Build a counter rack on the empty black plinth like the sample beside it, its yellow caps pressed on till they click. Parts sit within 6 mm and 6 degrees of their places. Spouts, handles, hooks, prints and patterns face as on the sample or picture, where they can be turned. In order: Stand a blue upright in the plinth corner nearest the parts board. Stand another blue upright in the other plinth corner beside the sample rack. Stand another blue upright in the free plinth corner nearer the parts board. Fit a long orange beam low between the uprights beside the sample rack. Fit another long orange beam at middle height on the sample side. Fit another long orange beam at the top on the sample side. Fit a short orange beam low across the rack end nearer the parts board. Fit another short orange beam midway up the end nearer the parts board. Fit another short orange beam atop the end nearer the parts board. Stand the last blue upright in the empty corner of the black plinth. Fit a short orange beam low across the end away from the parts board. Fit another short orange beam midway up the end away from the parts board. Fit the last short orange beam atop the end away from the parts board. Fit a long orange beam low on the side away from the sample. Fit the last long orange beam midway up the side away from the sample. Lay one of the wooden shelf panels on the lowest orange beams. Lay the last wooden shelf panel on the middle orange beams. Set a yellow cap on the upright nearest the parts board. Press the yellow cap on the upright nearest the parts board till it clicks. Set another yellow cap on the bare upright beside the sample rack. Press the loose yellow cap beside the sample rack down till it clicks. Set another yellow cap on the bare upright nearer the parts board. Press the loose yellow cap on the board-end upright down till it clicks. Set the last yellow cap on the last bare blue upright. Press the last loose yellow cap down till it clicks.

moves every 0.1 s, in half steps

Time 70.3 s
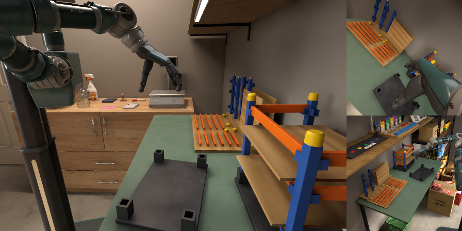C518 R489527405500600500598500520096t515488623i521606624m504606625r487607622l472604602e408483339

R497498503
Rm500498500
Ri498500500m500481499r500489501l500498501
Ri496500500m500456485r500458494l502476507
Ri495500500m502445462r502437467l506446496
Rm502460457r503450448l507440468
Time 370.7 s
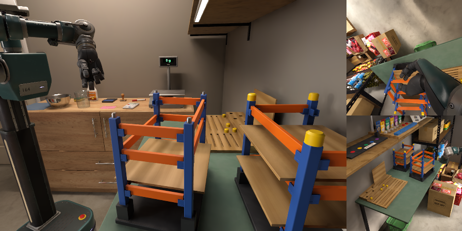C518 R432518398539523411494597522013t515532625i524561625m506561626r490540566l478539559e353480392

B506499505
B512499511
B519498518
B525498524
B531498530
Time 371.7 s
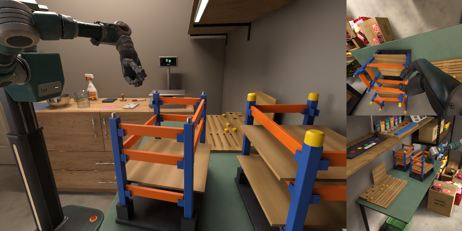C518 R473518413555523419490597521013t515532625i524561625m506561626r490540566l478539559e396480393

B553497551
B554497552
B554498552
B554498552
B553497552
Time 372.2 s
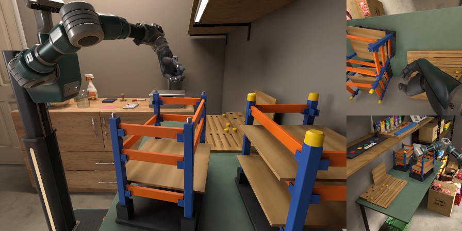C518 R511518436569523431486597518013t515532625i524561625m506561626r490540566l478539559e438480402

B552497550
B549497547
B546497544
B542497541
B538498536
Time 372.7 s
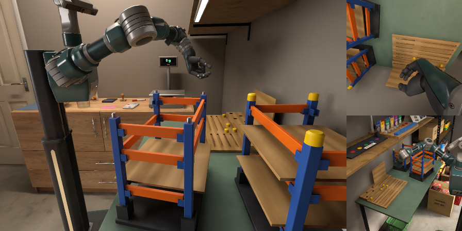C518 R540518462579523443483597516013t515532625i524561625m506561626r490540566l478539559e474480416

B533498531
B527498526
B521498521
B515498514
B509499508
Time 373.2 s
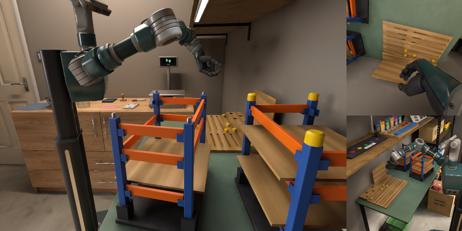C518 R553518478584523451482597514013t515532625i524561625m507561626r490540566l478539559e492480426

hold
hold
hold
hold
hold
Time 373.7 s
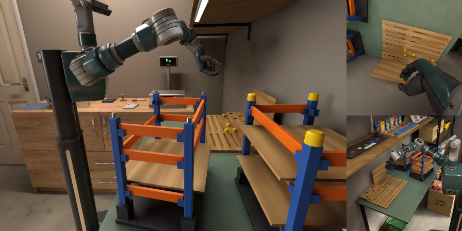C518 R554518479584523451482597514013t515532625i524561625m506561626r490540566l478539559e493480427

hold
hold
hold
R503500508502502501500
R512502513503506503500
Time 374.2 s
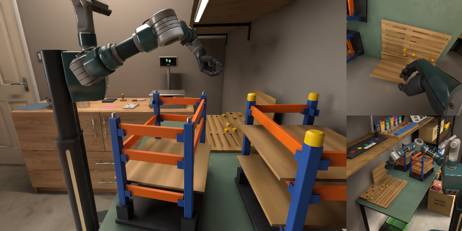C518 R555518480584524450482597515013t515532625i524561625m507561626r490540566l478539559e493480428

R514508512503514505500
R510512501505522510500
R510514495508530512500
R511514491511534512500
R512516492512536513500
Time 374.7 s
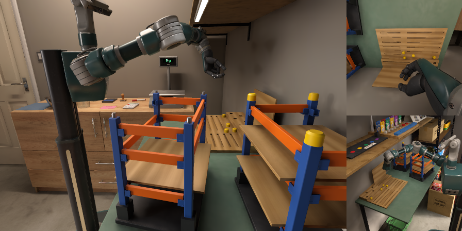C518 R558522478567535434477594527013t515532625i524561625m506561626r490540566l478539559e495484435

R512516492514536512500
R512516492514536512500
R511514491513536509500
R508514491513534509500
R509512489515534507500
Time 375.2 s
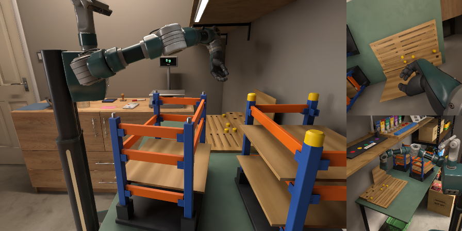C518 R561527475540549422480587545013t515532625i524561625m506561626r490540566l478539559e497489442

R509512489518536507500
R509512489518536507500
R508512491517534504500
R505510491517534504500
R504508490519536503500
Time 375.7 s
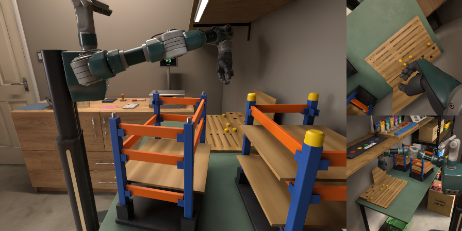C518 R562531472511563423493577563013t515532625i524561625m506561626r490540566l478539559e498493446

R505508488517536502500
R506508490517534502500
R506508490518534500500
R506506490518536497500
R509504487517536496500e499502492
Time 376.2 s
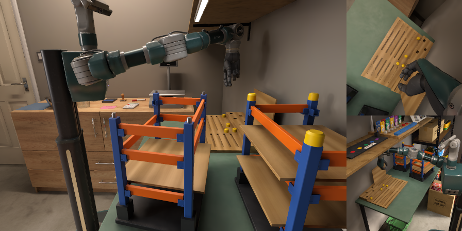C518 R564534470488575435515566573013t515532625i524561625m506561626r490540566l478539559e499495446

R509504487517534496500e501500490
R510502488518534494500
R512502486519536493500
R515502486518536492500
R516502488516536490500
